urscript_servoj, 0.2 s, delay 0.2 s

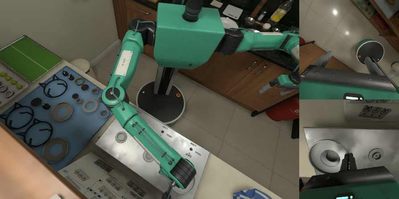R joints 86 11 -84 60 83 -92 65, 730 -47 122, 1 -2 -100, -28 -96 1, 3. L joints 103 105 -81 130 -78 109 -153, 312 505 245, 0 0 -100, 0 -100 0, 110. Torso joints 608. Base. Camera 726 -186 833, -46 4 -89, -6 100 7
servoj([1.4968, 0.1989, -1.4729, 1.0534, 1.4468, -1.6116, 1.1361]) # right
rq_move(247) # right
servoj([1.8026, 1.8311, -1.4158, 2.2668, -1.3693, 1.8978, -2.6772]) # left
rq_move(0) # left
set_torso([0.608])
set_base([0.000, 0.000, 0.0000])

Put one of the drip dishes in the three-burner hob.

servoj([1.4630, 0.2043, -1.4985, 1.0675, 1.4433, -1.5527, 1.1477]) # right
rq_move(254) # right
servoj([1.8034, 1.8312, -1.4144, 2.2664, -1.3681, 1.8994, -2.6774]) # left
set_base([0.000, 0.000, -0.0003])
